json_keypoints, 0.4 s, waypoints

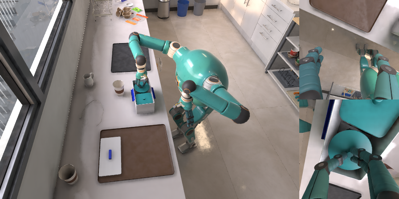R 423 -129 940, 0 0 -100, 99 16 0, 6, tips 0 -12 145, 12 10 146, -12 10 146. L 362 325 1064, 0 0 -100, 0 -100 0, 126, tips 0 75 145, 12 -74 147, -12 -74 147. Base. Camera 863 886 2025, -29 -59 -75, -89 45 0
{"right": {"points": [423.4, -129.0, 1060.5, 410.3, -130.9, 940.5, 435.6, -126.7, 940.4], "thumb": [0.0, -12.4, 144.9], "index": [11.5, 10.5, 146.5], "middle": [-11.5, 10.1, 145.9]}, "left": {"points": [361.9, 325.1, 1184.2, 362.1, 252.0, 1064.3, 361.9, 398.1, 1064.2], "thumb": [0.0, 75.1, 145.4], "index": [11.5, -74.1, 146.5], "middle": [-11.5, -74.1, 146.5]}, "base": [0.0, 0.0, 0.000]}

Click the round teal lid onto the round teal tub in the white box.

{"right": {"points": [424.0, -128.7, 1057.3, 413.7, -130.0, 937.3, 433.4, -126.8, 937.2], "thumb": [0.0, 4.8, 136.9], "index": [11.5, -3.5, 140.6], "middle": [-11.5, -2.8, 140.3]}, "base": [0.0, -0.1, 0.000]}
